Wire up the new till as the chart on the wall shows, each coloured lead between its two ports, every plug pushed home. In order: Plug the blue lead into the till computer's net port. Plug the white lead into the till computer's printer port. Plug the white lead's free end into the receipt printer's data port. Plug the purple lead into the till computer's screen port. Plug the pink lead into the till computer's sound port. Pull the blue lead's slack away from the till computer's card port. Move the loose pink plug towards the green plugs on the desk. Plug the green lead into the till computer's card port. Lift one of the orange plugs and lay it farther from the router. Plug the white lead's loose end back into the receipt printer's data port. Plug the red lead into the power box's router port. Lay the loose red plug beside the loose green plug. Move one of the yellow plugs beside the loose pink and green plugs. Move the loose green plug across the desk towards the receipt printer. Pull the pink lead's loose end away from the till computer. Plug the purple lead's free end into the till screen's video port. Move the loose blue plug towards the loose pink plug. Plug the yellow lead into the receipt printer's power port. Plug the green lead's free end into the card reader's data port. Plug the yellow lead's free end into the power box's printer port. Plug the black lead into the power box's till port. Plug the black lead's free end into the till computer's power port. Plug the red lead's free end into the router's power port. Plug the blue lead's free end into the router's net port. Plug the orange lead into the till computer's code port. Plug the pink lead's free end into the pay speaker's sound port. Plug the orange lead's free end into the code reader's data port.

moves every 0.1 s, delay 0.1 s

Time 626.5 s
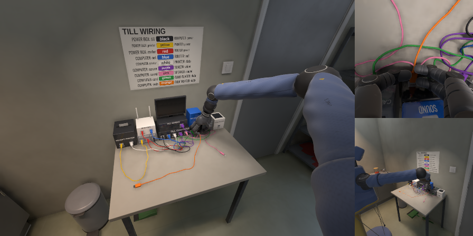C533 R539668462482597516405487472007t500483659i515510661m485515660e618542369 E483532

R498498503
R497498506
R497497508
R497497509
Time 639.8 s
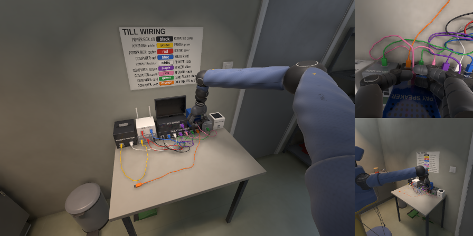C533 R534649462496599515404501471002t500486659i515508660m485512661e609539373 E483532

hold
R499498501t500514491i500490494m500487493
R499498498t500506495i500498497m500495496
R500498498t500497498i500508499m500503498
Rt500493499i500511500m500507499
R500495496t500492501i500511501m500507500
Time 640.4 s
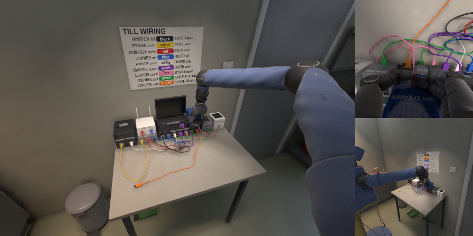C533 R534649461496599515404501471005t500485658i515512659m485513659e611539372 E483532

R500492492t500495501i500506501
R502488488t500499500i500502500m500502500
R503485484t500500499
R500483478500498500500e511492493
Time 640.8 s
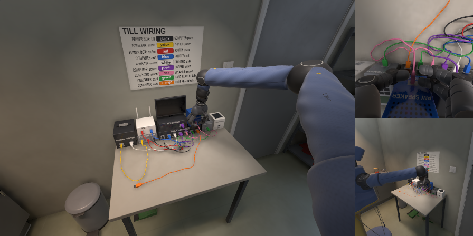C533 R535646458496599515404501471018t500479658i515520660m485519660e614537370 E483532

R494485472500495500500t500499500i500501500m500501500
R484490465500489500500
R474496460499485500500
R465501457499481500500e498499501
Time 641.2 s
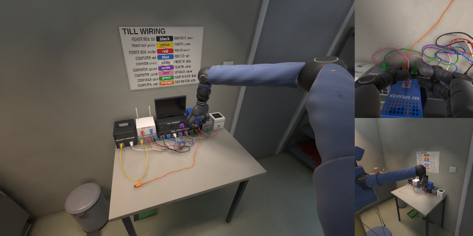C533 R531642446494599515408501461019t500479658i515520660m485520660e618535367 E483532

R460504455500479501500e494499503
R458505454500478501500
R458504454500478501500
R458505455500478501500
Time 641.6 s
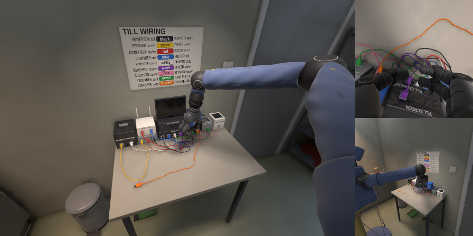C533 R514644428490599514424501435019t500478658i515520660m485520660e615534369 E483532

R458505455499478501500e485501508
R457505454499477501500e482500509
R457504454500477501500e479502510
R458505455499478501500e476503511
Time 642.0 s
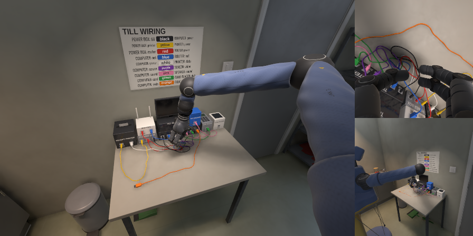C533 R496646409485598510449501414020t500478658i515520660m485520660e607534373 E483532

R457504454499478502500e474503511
R457504455499478502500e472503511
R458505455500478502500e468504511
R458505454499477501500e466502511
